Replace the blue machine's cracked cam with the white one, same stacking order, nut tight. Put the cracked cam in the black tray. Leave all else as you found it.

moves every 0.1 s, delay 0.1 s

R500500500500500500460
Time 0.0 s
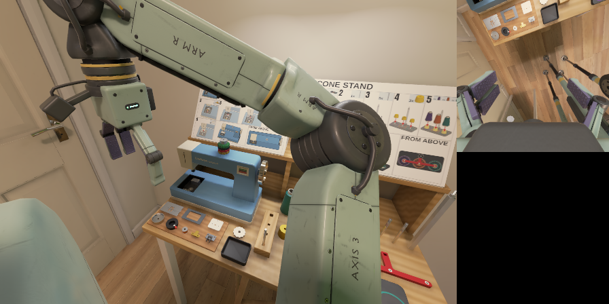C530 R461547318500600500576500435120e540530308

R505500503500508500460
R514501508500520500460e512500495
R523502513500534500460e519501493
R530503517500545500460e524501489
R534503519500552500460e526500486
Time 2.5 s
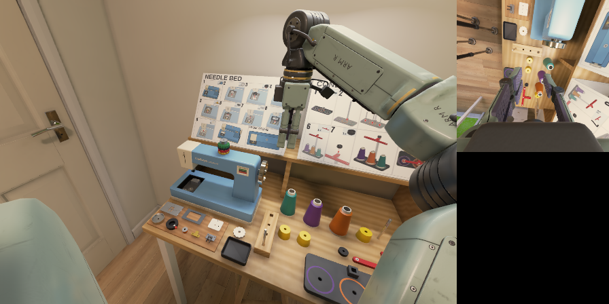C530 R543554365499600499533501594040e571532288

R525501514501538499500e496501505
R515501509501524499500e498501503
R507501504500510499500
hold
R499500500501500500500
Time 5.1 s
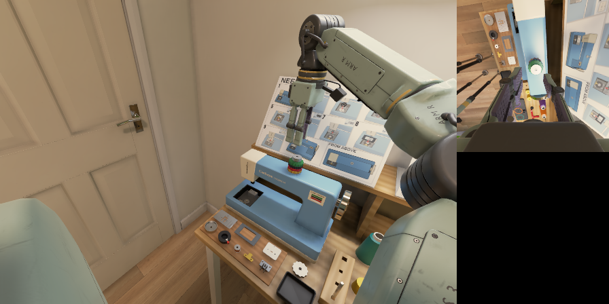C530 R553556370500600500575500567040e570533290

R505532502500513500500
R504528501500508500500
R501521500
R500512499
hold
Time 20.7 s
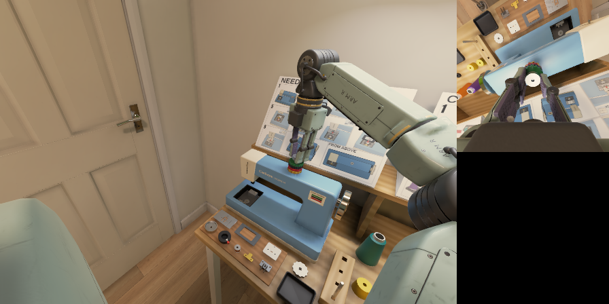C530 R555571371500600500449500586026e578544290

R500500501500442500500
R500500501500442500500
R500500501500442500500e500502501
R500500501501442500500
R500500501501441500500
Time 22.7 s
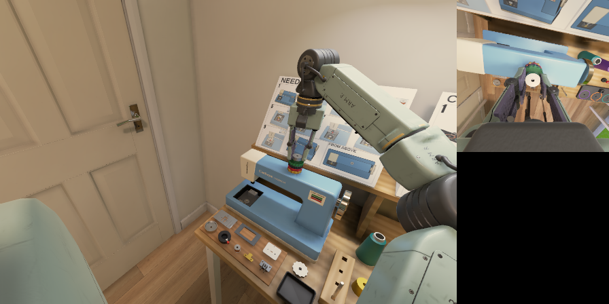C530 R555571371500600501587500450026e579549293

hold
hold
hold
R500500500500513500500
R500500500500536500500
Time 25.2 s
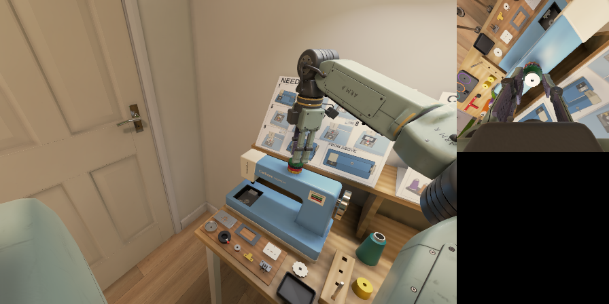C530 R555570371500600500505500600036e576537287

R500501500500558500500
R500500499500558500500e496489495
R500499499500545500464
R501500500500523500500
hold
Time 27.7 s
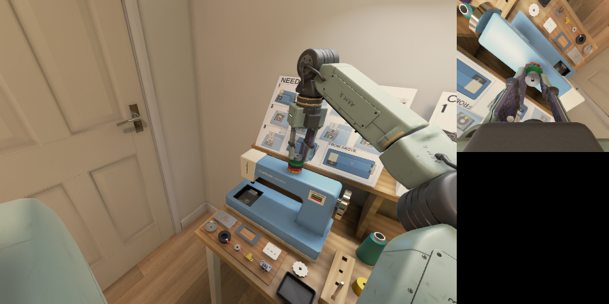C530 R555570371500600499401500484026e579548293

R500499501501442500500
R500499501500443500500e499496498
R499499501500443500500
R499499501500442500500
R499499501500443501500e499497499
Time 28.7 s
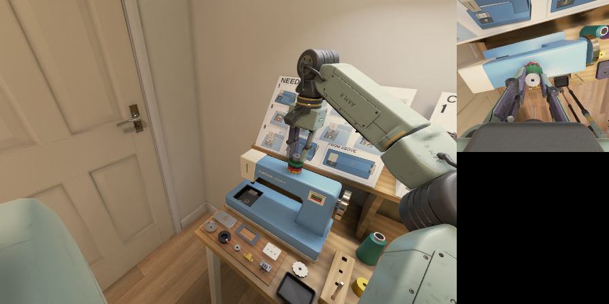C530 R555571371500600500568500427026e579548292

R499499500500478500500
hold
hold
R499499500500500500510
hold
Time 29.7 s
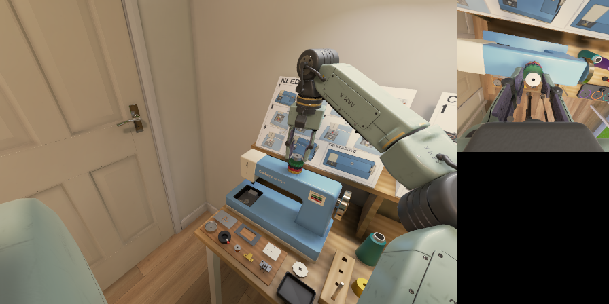C530 R555571371500600500584500445036e579548293

R500499500500556500500
R500500500500558501500
R500500500500558500500
R500500500500559500500
R500500500501558500500
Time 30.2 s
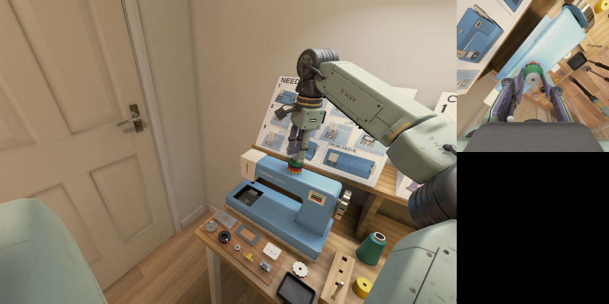C530 R555570371500600500495500400036e577543290

R501500500500557500500
R500499500500557500500
R499499500500557500500e498495497
R500500500501558500500
R500501500500558500500e501500499
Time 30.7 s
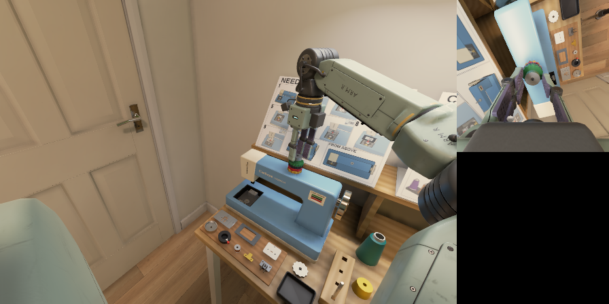C530 R555570371500600500409500458036e576538288

R500500500500557500500e501502501
R500500500500558500500e501504502
R500500500500558500500e500502500
R500500500500558500500e500499499
R500500500500558500500e501500500
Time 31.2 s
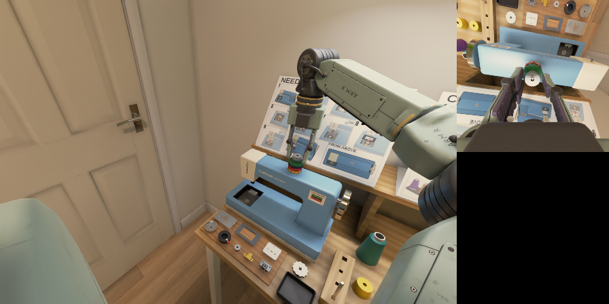C530 R555570371500600500420500560036e576538288

R500500500500558500500
R500500500500558500500e500502501
R500499500500558500500
R500500500500558500500e501502501
R500500500500558500500e501500500
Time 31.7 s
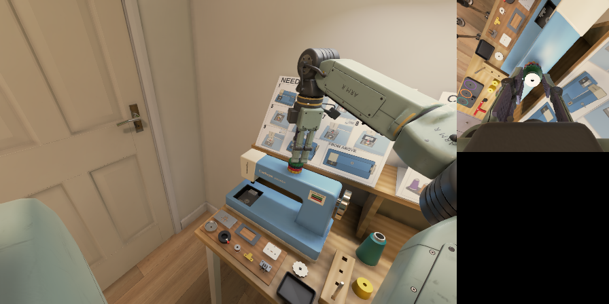C530 R555570371500600500516500599036e576537288

R500501500500557500500
R500500500500554500464
R500499500500534500500
R500500500500512500500
hold
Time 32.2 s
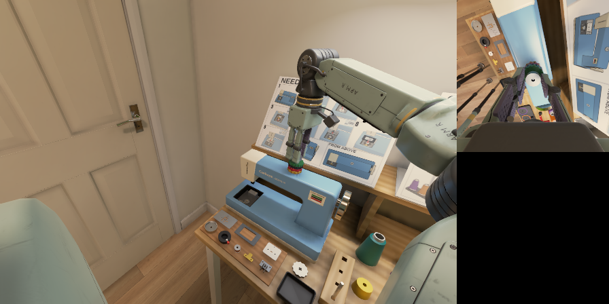C530 R555570371500600500584500554028e575535286

hold
hold
hold
hold
R500500500500496500500
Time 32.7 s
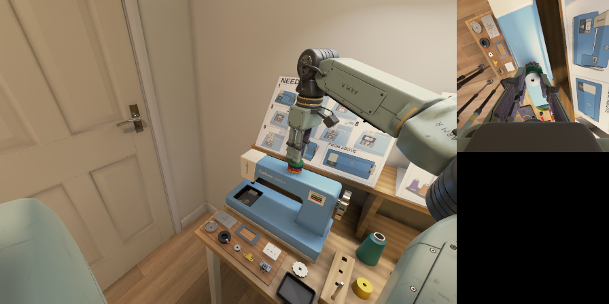C530 R555570371500600500584500553026e575535286

R500500500500476500500
R500500500500454500500
R500500500500444500500
R500500500500442500500
R500500500500441500500e505515507
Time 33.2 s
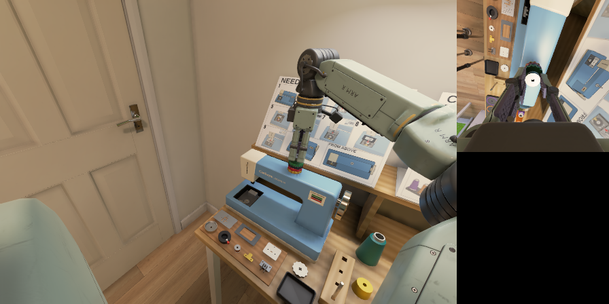C530 R555570371500600500532500595026e576538288

R500500500500442500500
R500500500500442500500
R500500500500443500500
R500500501500442500500
R500500501500441500500
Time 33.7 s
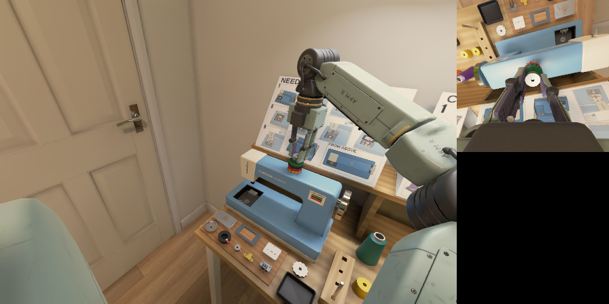C530 R555570371500600500432500573026e578544291

R500500501500441500500
R500500501500442500500e500503502
R500500501500442500500e500500499
R500500501500442500500
R500500501500443500500e500501500
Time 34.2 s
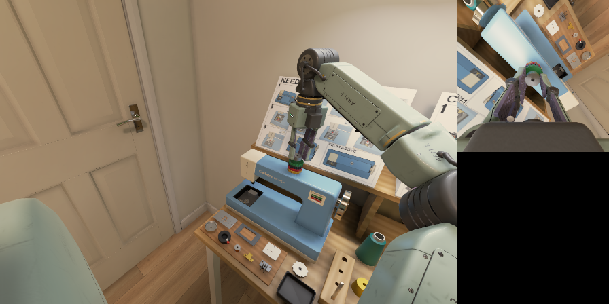C530 R555570371500600499403500474026e578547292

R499500501501442500500e500497498
R499500501501443501500
R499500501500442501500e500502501
R499500501500442500500e499496499
R499500501500442500500
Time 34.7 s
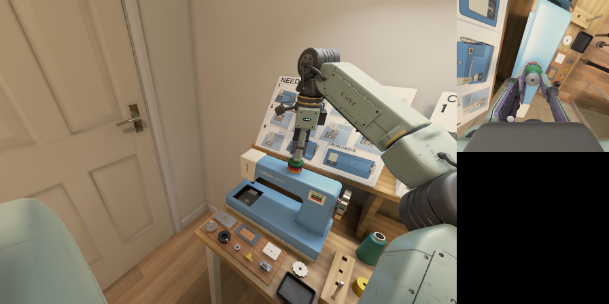C530 R555570371500600500478500403026e579547292

R499499501500442500500
R499499501500441500500e499498500
R499498500500443500500
R499498500500445500500
R499499500500465500500
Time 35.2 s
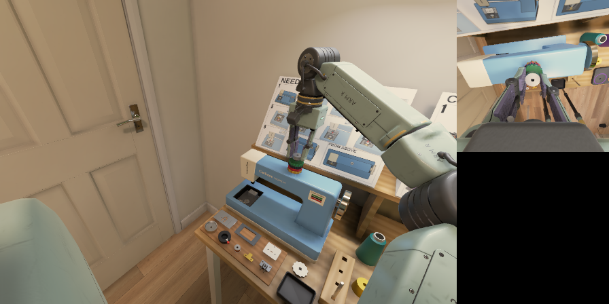C530 R555569371500600501575500434026e579547292

hold
hold
hold
R500494500
R501488499e495490499
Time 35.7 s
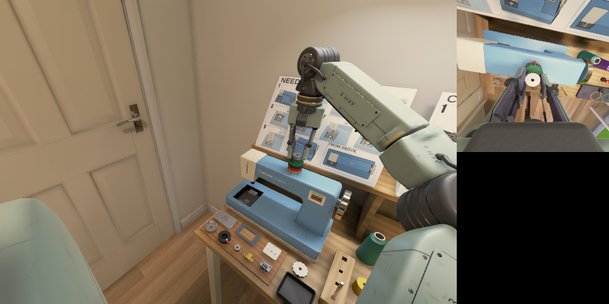C530 R555569371500600500587500450026e579548293

R506486494e498487493
R514488488e504488487
R525494480500501500500e514495478
R531502474499502500500e519500472
R527519477499502501500e522511474
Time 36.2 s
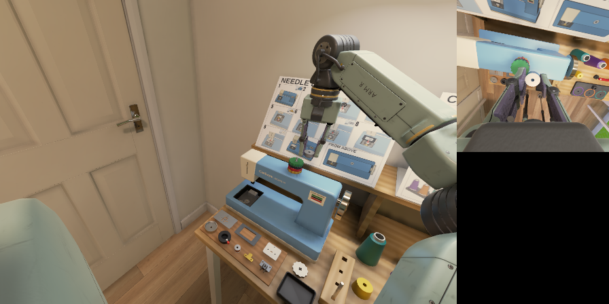C530 R563564364500600501586500450026e580544287

R518533485500502501500
R508536494500502500500
R502529499
R500520500
R500511500500500500514e502499496
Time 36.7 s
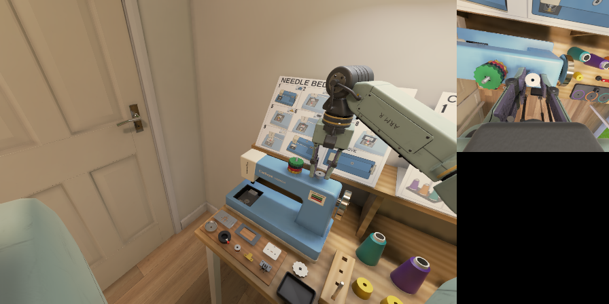C530 R569579359500600500585500447026e590551278

Re500496497
hold
hold
hold
hold
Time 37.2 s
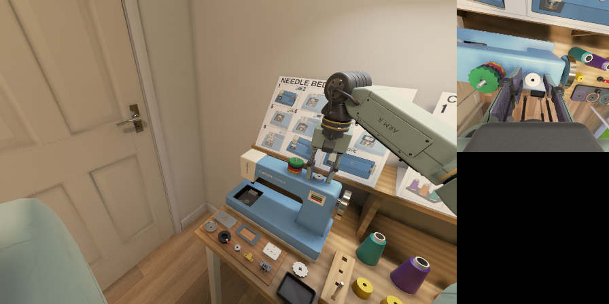C530 R569581359500600500585500447040e590551277

R500490500500500500516
R499478500
R496465503500503500500
R491459507500506500500
R478472518500507500500
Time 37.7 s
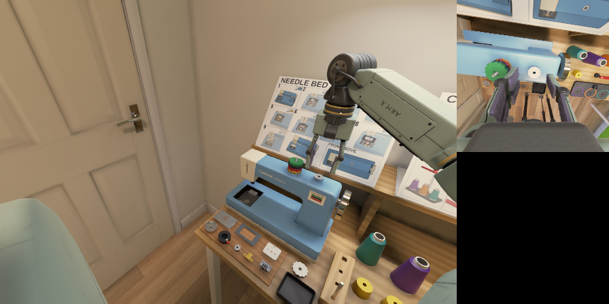C530 R568570360500600500583500445056e588547278

R467491528500506500500
R469515527499505500500
R480530518500505499500
R491533508
R497527502
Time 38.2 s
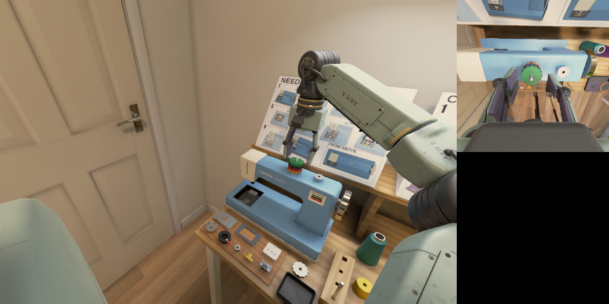C530 R555573371501600500577499436056e579545290

R500514500
R500504500
hold
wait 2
R501501499500500501460
R501501499500500500460
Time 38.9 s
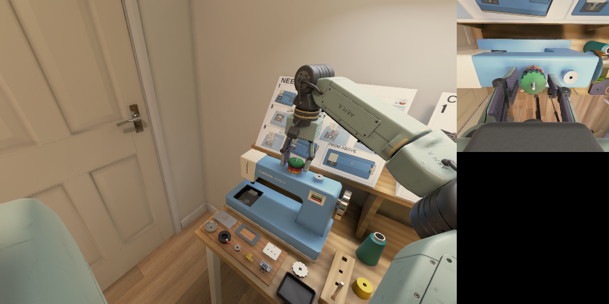C530 R555579371500600500577500436056e581548290

R501500500500500500460
R500500500500500500460
R500500500500500500460
R500500500500500500490
R500500500500500500490
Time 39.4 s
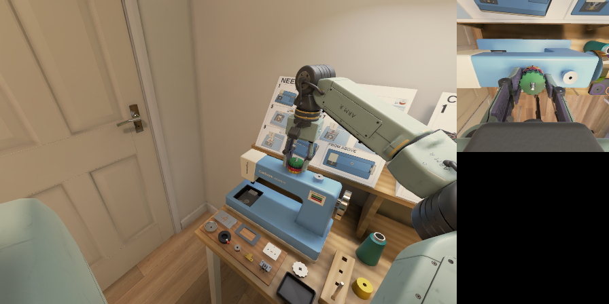C530 R555579371500600500577500436043e581548290

R500500500500500500490
hold
hold
R500489500
R500477500
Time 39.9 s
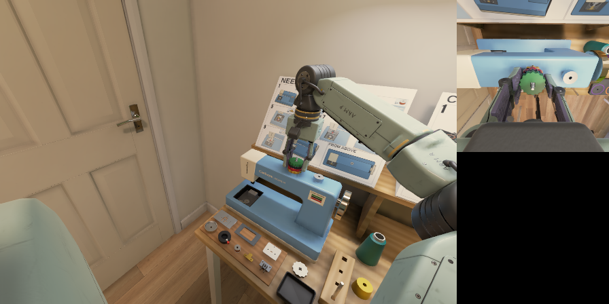C530 R555579371500600500577500436042e581548290

R499471500
R498473501
R491479508
R481485516
R471494524
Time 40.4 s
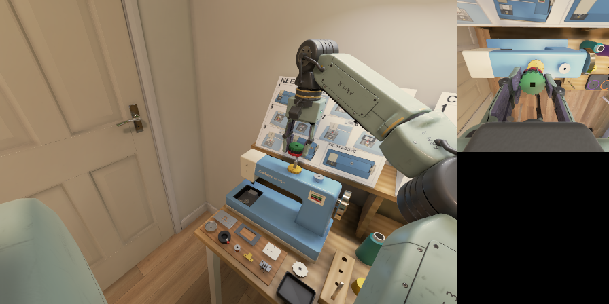C530 R552565373500600500577500436042e575542293

R466504528
R474522522
R487536512
R496537504
R499531500
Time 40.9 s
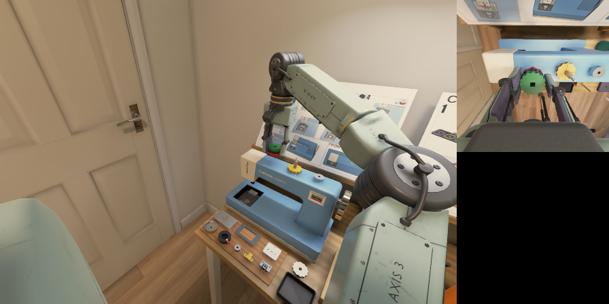C530 R540575383501600500577500436042e566545303

R500519500
R501510500500500501514
hold
R500501500500500500500
hold
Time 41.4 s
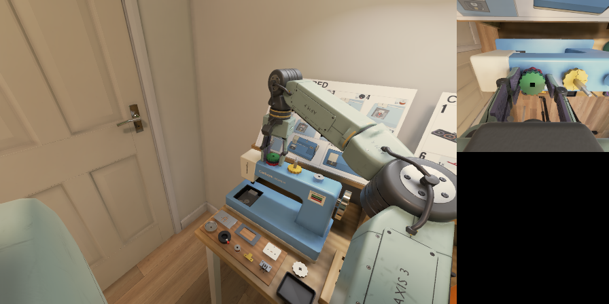C530 R540582383499600500577501436051e570550303

hold
hold
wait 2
R500491500
R500481500
R500470499
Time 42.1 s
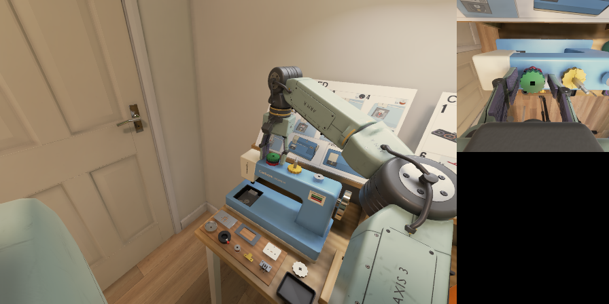C530 R540580383500600500577500436056e570549303

R502464497
R513469489
R526480479
R534496473
R532508473
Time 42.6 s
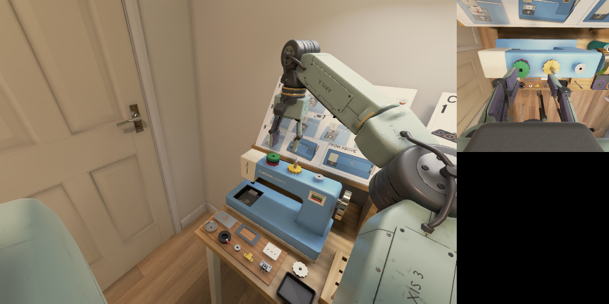C530 R547566377500600501577501436056e569542299

R520524482e525509478
R508535493
R502534499
R501524500
R500512499
